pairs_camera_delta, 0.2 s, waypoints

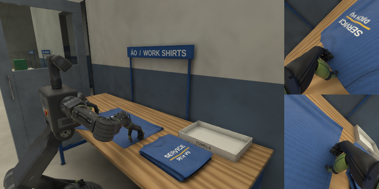R -49 304 1181, 3 96 27, 77 -20 61, 48, tips 15 15 125, 21 79 125, 4 78 125, -12 79 121, -28 81 109. L -456 192 1635, 4 96 27, -76 21 -61, 48, tips 15 -15 124, 21 -78 126, 4 -78 125, -12 -79 122, -27 -81 109. Base. Camera 619, -3 -96 -26

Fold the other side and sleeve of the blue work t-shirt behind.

R: position x=+1 y=+2 z=+2 rotation rx=+0.0 ry=+0.0 rz=+0.0 grip=-9 thumb thumb_x=+0 thumb_y=+5 thumb_z=+0 index index_x=+0 index_y=-5 index_z=+1 middle middle_x=+0 middle_y=-5 middle_z=+0 ring ring_x=+0 ring_y=-5 ring_z=+0 little little_x=+0 little_y=-5 little_z=+0 | L: position x=+1 y=+3 z=+2 rotation rx=-0.1 ry=-0.1 rz=+0.2 grip=-10 thumb thumb_x=+0 thumb_y=-6 thumb_z=+0 index index_x=+0 index_y=+6 index_z=-1 middle middle_x=+0 middle_y=+5 middle_z=+0 ring ring_x=+0 ring_y=+5 ring_z=+0 little little_x=+0 little_y=+5 little_z=+0 | base forward=+0 left=+0 turn_left=+0.0
